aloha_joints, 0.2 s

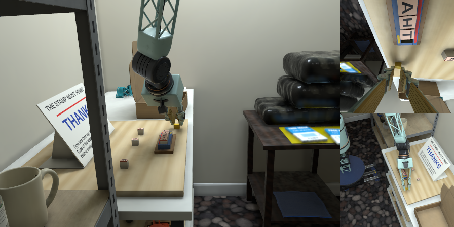R joints 50 57 101 -106 35 -30, 488 -836 59, -14 -69 -71, 98 -19 0, 21. Torso joints 198. Base. Camera 400 250 400, 10 -96 -28, -100 -9 -5
[0.873, 1.000, 1.767, -1.843, 0.612, -0.522, 0.12, 0.198, 0.000, 0.000, 0.000]

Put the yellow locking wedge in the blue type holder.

[0.868, 0.960, 1.797, -1.845, 0.600, -0.539, 0.00, 0.198, 0.000, 0.000, 0.000]
